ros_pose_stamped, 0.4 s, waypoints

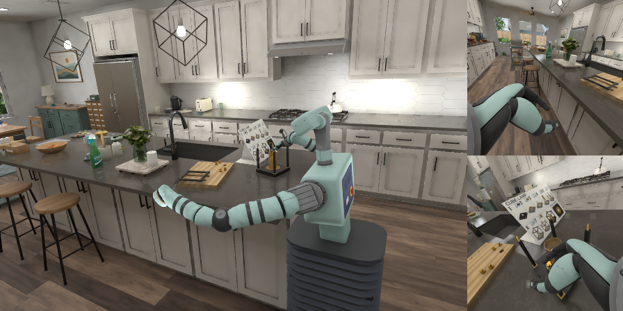R 482 -508 195, 76 33 -56, 23 -94 -25, 20, tips 12 17 105, 13 62 105, 5 37 62. L 700 255 151, 2 -77 -64, -100 -3 0, 12, tips 13 -22 105, 13 -56 105, 5 -36 63. Base. Camera -233 1238 786, 48 -82 -31, -87 -48 -6
right_pose: {position: {x: 0.4821, y: -0.5077, z: 0.1950}, orientation: {x: -0.881, y: -0.049, z: -0.441, w: 0.166}}
right_gripper: {position: 0.0204}
right_thumb: {thumb_x: 0.0122, thumb_y: 0.0167, thumb_z: 0.1045}
right_index: {index_x: 0.0129, index_y: 0.0624, index_z: 0.1051}
right_middle: {middle_x: 0.0053, middle_y: 0.0369, middle_z: 0.0624}
left_pose: {position: {x: 0.6997, y: 0.2553, z: 0.1509}, orientation: {x: 0.650, y: -0.632, z: 0.302, w: 0.295}}
left_gripper: {position: 0.0117}
left_thumb: {thumb_x: 0.0127, thumb_y: -0.0222, thumb_z: 0.1045}
left_index: {index_x: 0.0130, index_y: -0.0565, index_z: 0.1055}
left_middle: {middle_x: 0.0054, middle_y: -0.0365, middle_z: 0.0629}
base: {forward: 0.0000, left: 0.0000, turn_left: 0.000}

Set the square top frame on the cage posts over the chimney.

right_pose: {position: {x: 0.4758, y: -0.5109, z: 0.2740}, orientation: {x: -0.881, y: -0.048, z: -0.441, w: 0.166}}
right_gripper: {position: 0.0144}
right_thumb: {thumb_x: 0.0127, thumb_y: 0.0202, thumb_z: 0.1045}
right_index: {index_x: 0.0128, index_y: 0.0586, index_z: 0.1052}
right_middle: {middle_x: 0.0053, middle_y: 0.0370, middle_z: 0.0624}
left_pose: {position: {x: 0.6996, y: 0.2554, z: 0.1509}, orientation: {x: 0.650, y: -0.632, z: 0.302, w: 0.295}}
left_gripper: {position: 0.0115}
left_thumb: {thumb_x: 0.0129, thumb_y: -0.0223, thumb_z: 0.1048}
left_index: {index_x: 0.0129, index_y: -0.0567, index_z: 0.1055}
left_middle: {middle_x: 0.0054, middle_y: -0.0364, middle_z: 0.0630}
base: {forward: 0.0002, left: -0.0001, turn_left: 0.001}
